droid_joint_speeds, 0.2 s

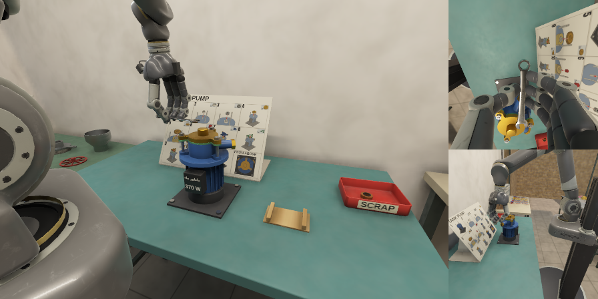R joints -21 15 20 107 -26 65 16, 463 307 232, 7 1 -100, 98 20 7, 7, tips 0 -17 176, 30 13 178, 0 13 177, -30 14 177. Torso joints 732. Camera 104 -285 371, 66 66 -36, 70 -71 -2

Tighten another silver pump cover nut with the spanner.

[0.12, 0.07, 0.06, 0.10, 0.05, -0.21, -0.61, 1.00, 0.000, 0.000, 0.000, 0.000, 0.000, 0.000, 0.000, 0.000, 0.000, 0.000, 0.000, 0.000, 0.000]
